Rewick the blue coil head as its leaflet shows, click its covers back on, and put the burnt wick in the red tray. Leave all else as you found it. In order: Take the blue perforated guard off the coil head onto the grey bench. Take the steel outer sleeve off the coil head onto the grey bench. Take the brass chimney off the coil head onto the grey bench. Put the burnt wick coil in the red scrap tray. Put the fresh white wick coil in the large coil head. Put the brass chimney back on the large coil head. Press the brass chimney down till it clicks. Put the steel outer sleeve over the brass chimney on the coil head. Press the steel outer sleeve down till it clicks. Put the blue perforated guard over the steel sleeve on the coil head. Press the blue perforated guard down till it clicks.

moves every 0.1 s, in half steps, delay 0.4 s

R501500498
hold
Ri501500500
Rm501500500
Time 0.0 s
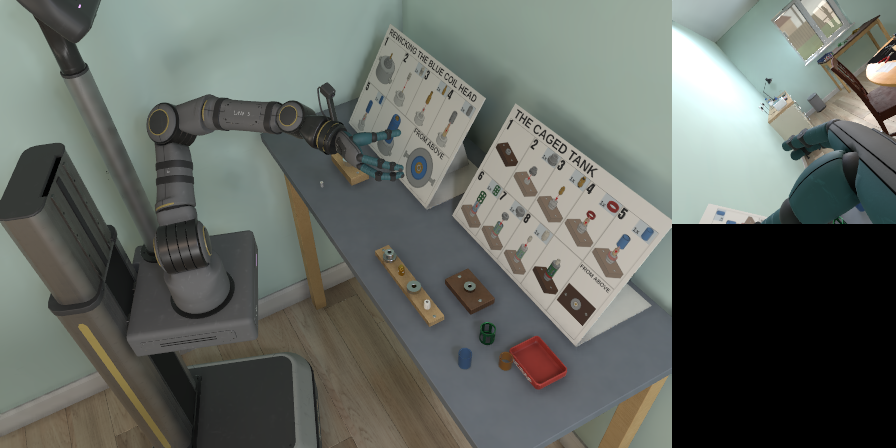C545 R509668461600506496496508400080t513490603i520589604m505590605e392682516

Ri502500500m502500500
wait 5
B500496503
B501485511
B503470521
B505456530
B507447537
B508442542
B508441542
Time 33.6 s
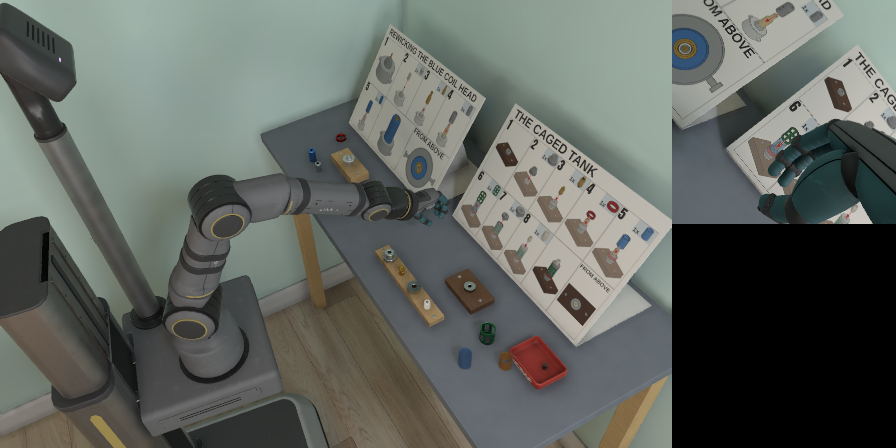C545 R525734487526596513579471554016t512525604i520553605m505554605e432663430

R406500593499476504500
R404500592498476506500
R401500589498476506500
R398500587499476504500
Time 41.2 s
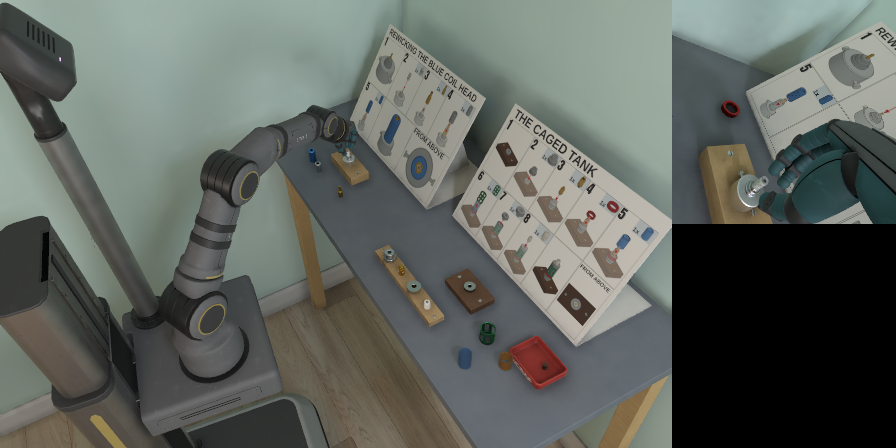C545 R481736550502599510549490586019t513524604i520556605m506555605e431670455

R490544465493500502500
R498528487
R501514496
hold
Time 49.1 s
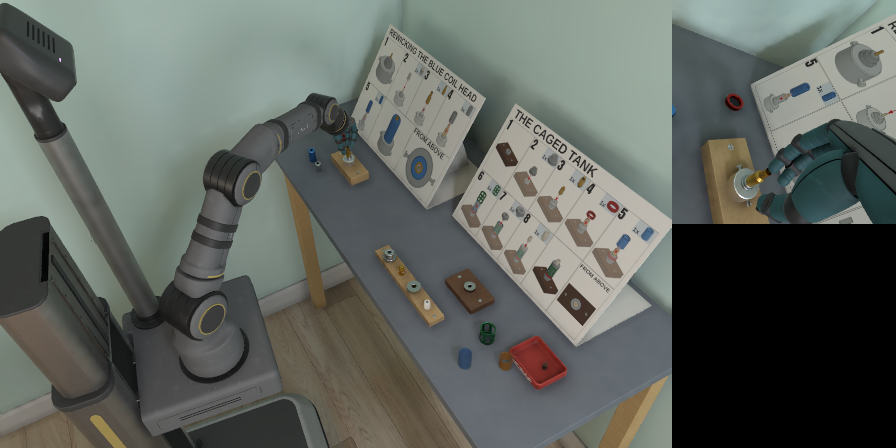C545 R482733552501600501549499587019t513524605i521558606m506554606e433674460

R476486506
R451488513
R430496519
R415516524
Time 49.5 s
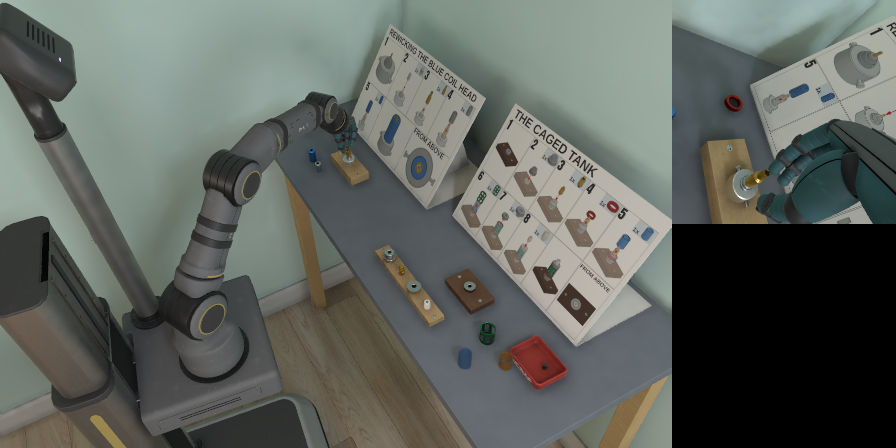C545 R482733552501600500549499587020t513523605i520556605m506555606e433674460

R412538525
R432556520
R457566513
R480560504
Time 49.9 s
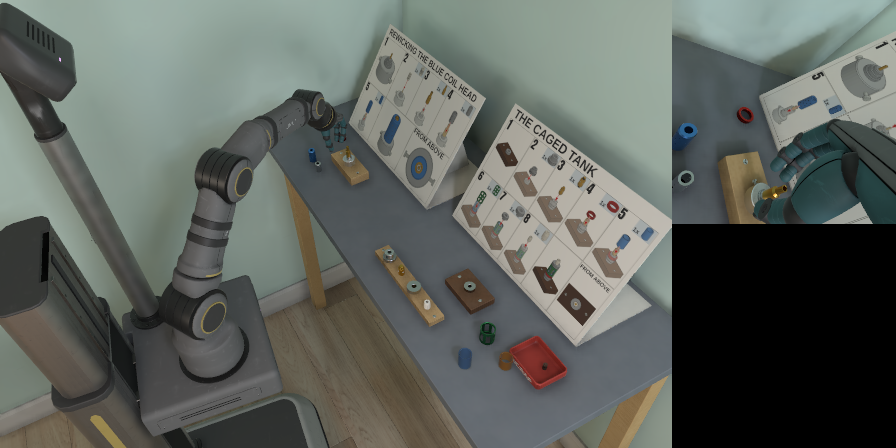C545 R469733556501600500549499587027t513519605i520559606m506559606e428672460

R493546499
R498524499
hold
R501502498
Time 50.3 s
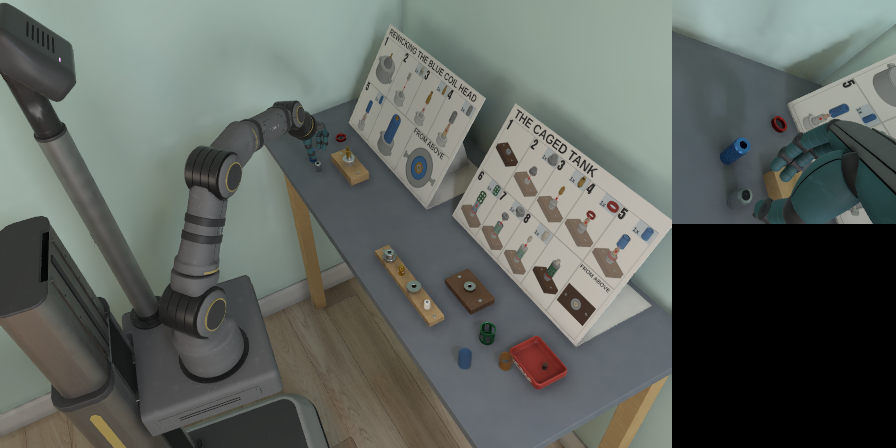C545 R462743558501600500549499587027t513519605i520559606m506559606e424673463

hold
hold
R503510497
R503522497500502503500t500505500i500496500m500496500
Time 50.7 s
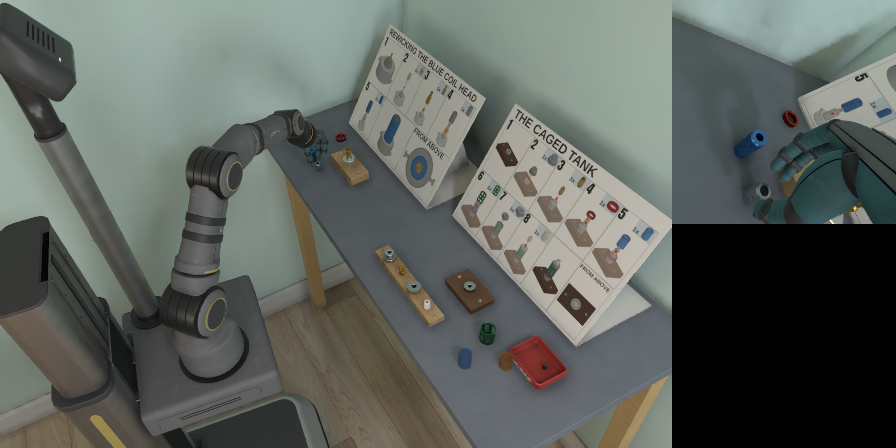C545 R462746558501600500549499587027t513519605i520559606m506559606e424673464

R503530497t500508500i500494500m500494500
R501528498i500494500m500494500
R501518498500500500500t500506500i500494500m500494500
Rt500506500i500494500m500494500
R501502498t500506500i500494500m500494500
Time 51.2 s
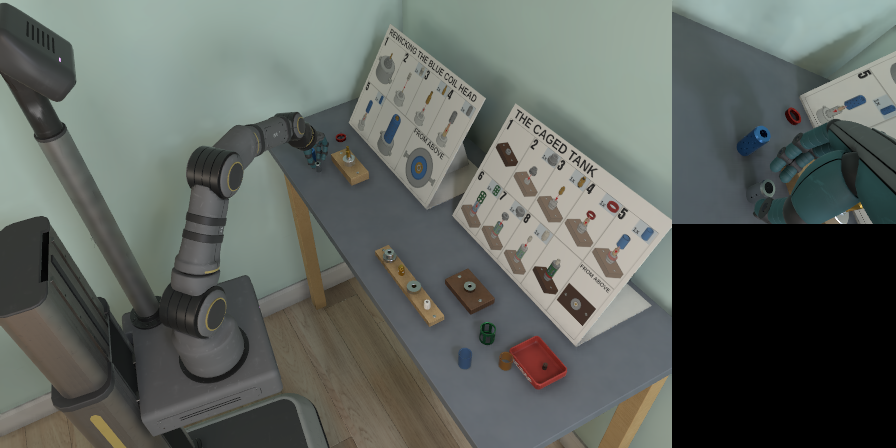C545 R462749558500600500549500587021t513523605i520556606m506556606e425674465

Rt500503499i500498499m500498499
Rt500507497i499497498m499497497
Rt501511496i499495498m499495497
Rt501513495i499494498
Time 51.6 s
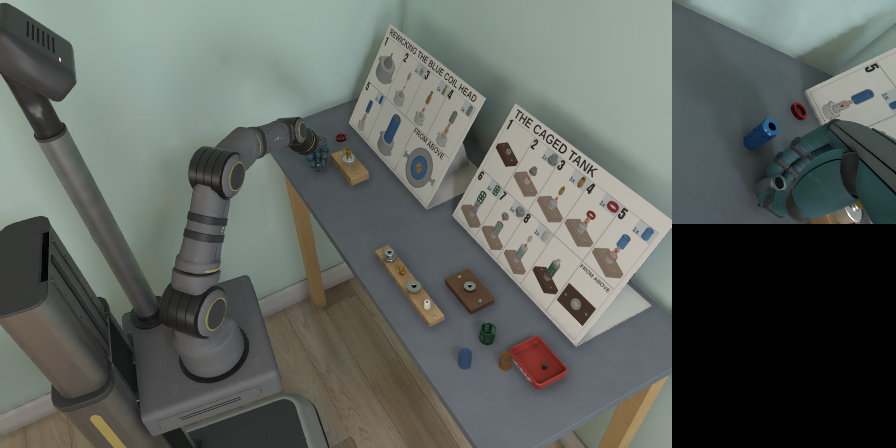C545 R462751558500600500550500587010t513528606i520551606m506550607e425675465

Rt501512496
Ri498493498m500495498
R501498498
R501486498
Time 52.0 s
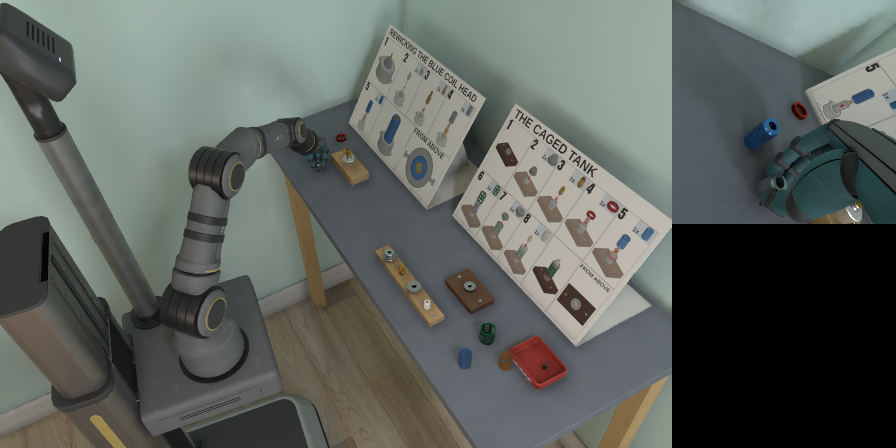C545 R462752558500600500550500587008t513529604i521551606m505550605e425675465

R501470498
R501446498
R501426498
R510410498
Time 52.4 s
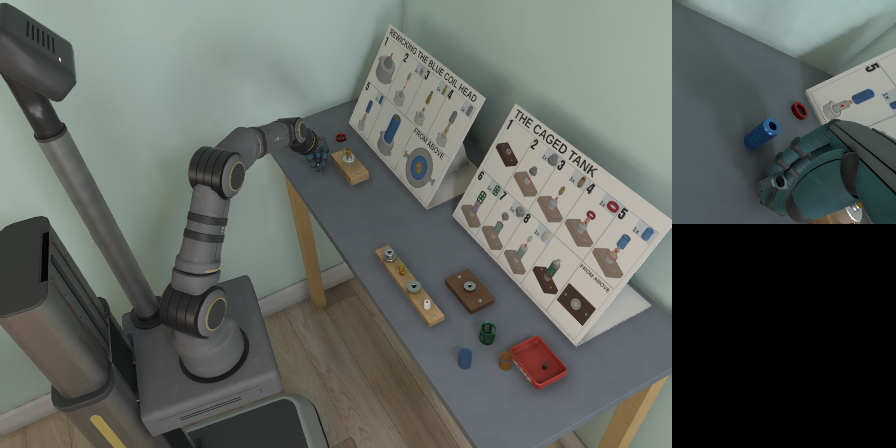C545 R462751558500600500550500587008t512530604i520551606m505550605e425675465

R522406496
R551422494501500498500
R576446489503500497500
R589474489504500498500
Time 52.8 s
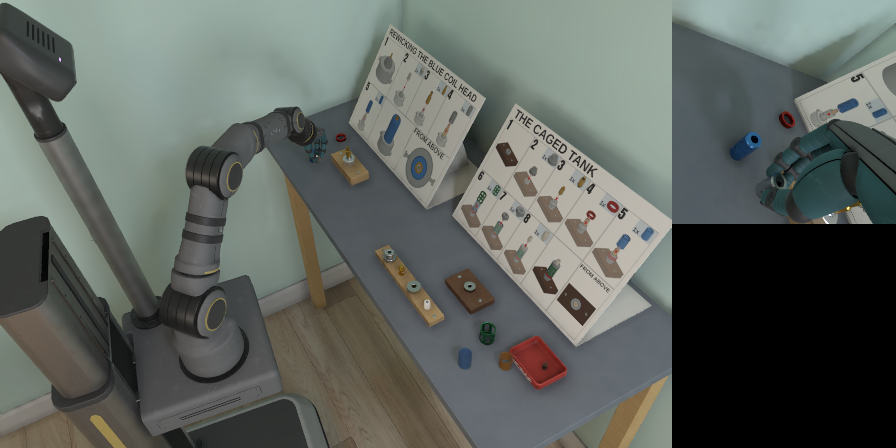C545 R462740558500600500550500587008t512530604i520551606m505550605e424672462

R587492488504500498500
R570506489
R549512492
R525510495
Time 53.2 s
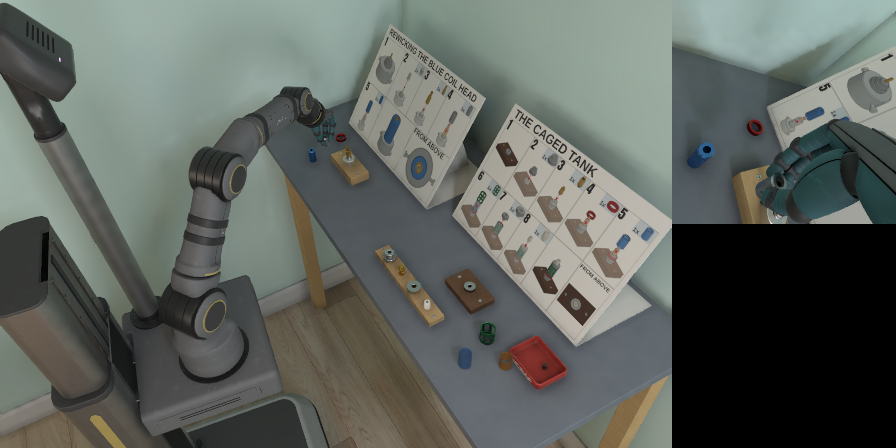C545 R473730557501600501549498587008t512530604i520551606m505550605e429673461

hold
hold
hold
R503498497504500501500
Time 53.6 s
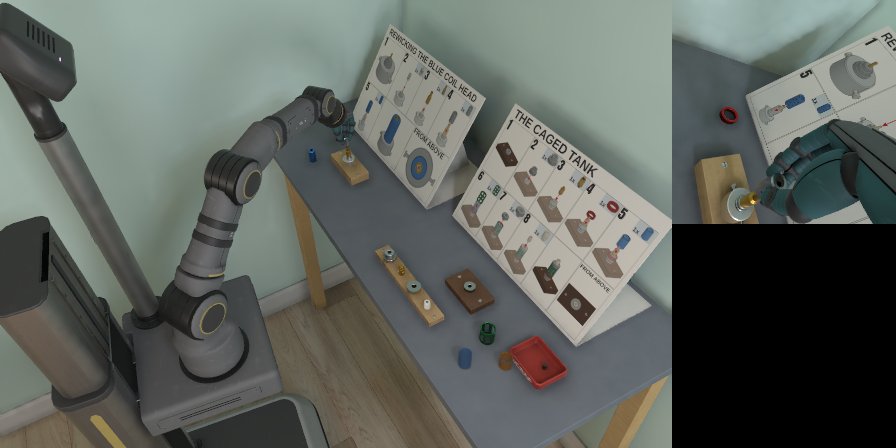C545 R482731556501600502549497587008t512530604i520551606m505550605e434676462

R503500497506500502500
R504500495507500504500
R501502496
R501510496503500503500
R500520497
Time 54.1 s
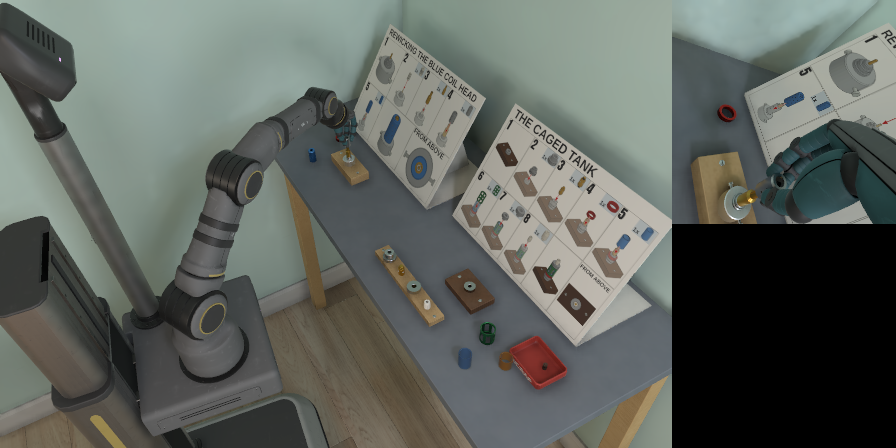C545 R483731556501600504549496587008t512530604i520551606m505550605e434676461

R500530497502500501500
R501536498t501508498i499494498m500496499
R501536498t500503499i500498499m500499499
R501532498t500499500i500501500m500501500
